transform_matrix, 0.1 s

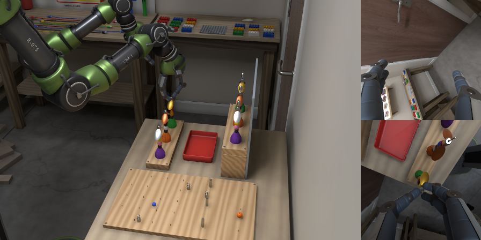R 590 -4 133, -7 0 -100, -100 4 7, 2, tips 0 -10 145, 12 12 147, -12 7 146. L 642 222 226, 83 0 -56, -56 0 -83, 126, tips 0 75 145, 12 -74 147, -12 -74 147. Base. Camera 126 -1176 826, 33 78 -53, 92 -40 -1
right matrix: -0.041 -0.997 -0.066 0.590 -0.999 0.041 0.001 -0.004 0.002 0.066 -0.998 0.133; gripper: 0.002; thumb: 0.000 -0.010 0.145; index: 0.012 0.012 0.147; middle: -0.012 0.007 0.146
left matrix: -0.002 -0.563 0.827 0.642 -1.000 0.000 -0.002 0.222 0.001 -0.827 -0.563 0.226; gripper: 0.126; thumb: 0.000 0.075 0.145; index: 0.012 -0.074 0.147; middle: -0.012 -0.074 0.147
base: 0.000 0.000 0.000

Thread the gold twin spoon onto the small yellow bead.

right matrix: -0.041 -0.997 -0.067 0.590 -0.999 0.041 0.001 -0.004 0.002 0.067 -0.998 0.132; gripper: 0.015; thumb: 0.000 -0.018 0.146; index: 0.012 0.016 0.147; middle: -0.012 0.016 0.147
left matrix: -0.002 -0.564 0.826 0.642 -1.000 0.001 -0.002 0.222 0.000 -0.826 -0.564 0.226
